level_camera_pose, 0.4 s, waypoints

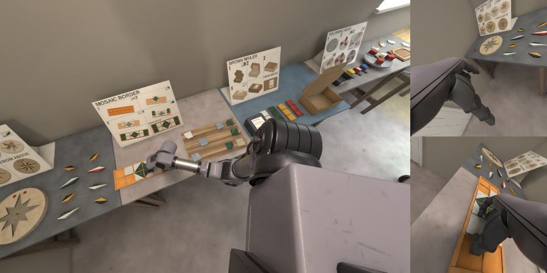R -277 841 247, 0 100 0, -98 -1 -21, 26, tips 15 19 109, 23 75 110, 5 45 63, -12 43 56, -28 41 51. L -448 559 -246, 0 100 0, 98 0 -20, 72, tips 15 12 123, 26 -105 125, 5 -44 74, -11 -40 66, -27 -38 60. Base. Head -78 61. Camera 848, 0 88 48, 100 0 0
R431710312500600500402499479026t500500500i500500500m500500500r500500500l500500500 L388640189500600500598500480072t500500500i500500500m500500500r500500500l500500500 B500500500 E500500

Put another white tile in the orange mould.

R430711312499600500402499479011t502510498i499490497m500499500l500499501 Li500501500 E501500
